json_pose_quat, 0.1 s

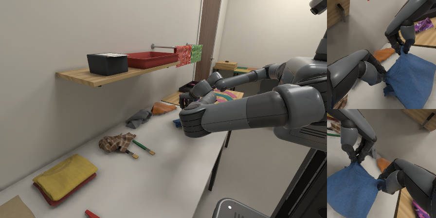R 554 -251 913, 12 11 -99, 95 26 15, 0, tips 15 39 123, 24 54 126, 6 51 125, -13 48 121. L 553 -142 918, 12 -14 -98, -91 39 -17, 0, tips 16 -36 124, 24 -50 125, 6 -51 127, -13 -47 121. Base. Camera 232 672 1317, 47 -77 -43, -85 -53 2
{"right": {"position": [0.554, -0.251, 0.913], "rotation": [0.015, 0.602, 0.794, 0.083], "gripper": 0.000, "thumb": [0.015, 0.039, 0.123], "index": [0.024, 0.054, 0.126], "middle": [0.006, 0.051, 0.125], "ring": [-0.013, 0.048, 0.121]}, "left": {"position": [0.553, -0.142, 0.918], "rotation": [0.012, -0.545, 0.833, -0.091], "gripper": 0.000, "thumb": [0.016, -0.036, 0.124], "index": [0.024, -0.050, 0.125], "middle": [0.006, -0.051, 0.127], "ring": [-0.013, -0.047, 0.121]}, "base": [0.000, 0.000, 0.000]}

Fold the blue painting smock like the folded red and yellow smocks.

{"right": {"position": [0.569, -0.252, 0.899], "rotation": [0.017, 0.602, 0.794, 0.083], "thumb": [0.023, 0.079, 0.100], "index": [0.022, 0.026, 0.112], "middle": [0.006, 0.037, 0.117]}, "left": {"position": [0.567, -0.144, 0.907], "rotation": [0.012, -0.545, 0.833, -0.092], "thumb": [0.023, -0.080, 0.100], "index": [0.022, -0.026, 0.112], "middle": [0.006, -0.035, 0.118], "ring": [-0.012, -0.048, 0.121]}}
